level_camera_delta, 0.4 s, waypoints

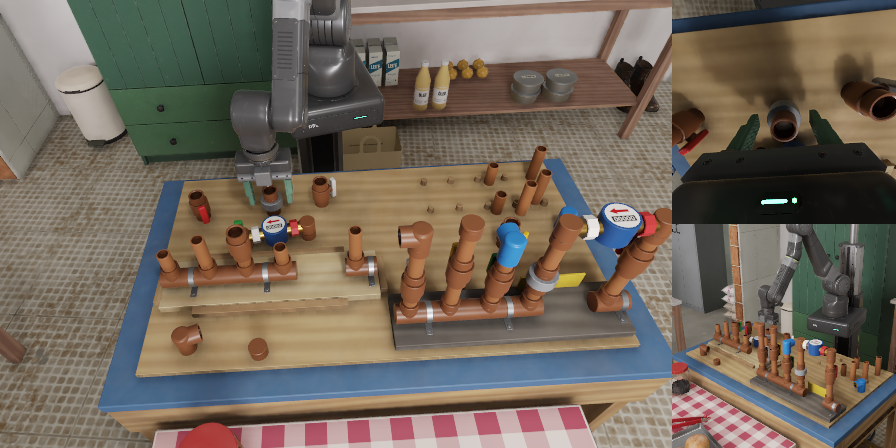R -168 705 704, 0 100 0, 100 0 5, 72. Base. Camera 763, -3 75 66, 100 3 0

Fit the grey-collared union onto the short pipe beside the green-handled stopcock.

R501508500500500500460 B500500500
